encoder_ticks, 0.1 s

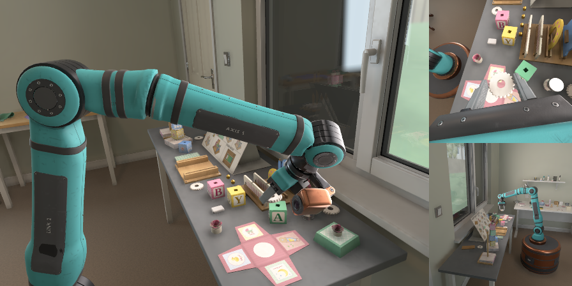R joints 29 10 101 28 95 45, 627 -194 143, -12 60 -79, 98 21 0, 55. Base. Camera 185 -709 553, 44 82 -35, 86 -50 -7
2375,2160,3198,2363,3125,2561,55,0,0,2048

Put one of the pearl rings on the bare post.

2293,2150,3182,2273,3191,2429,44,0,0,2048
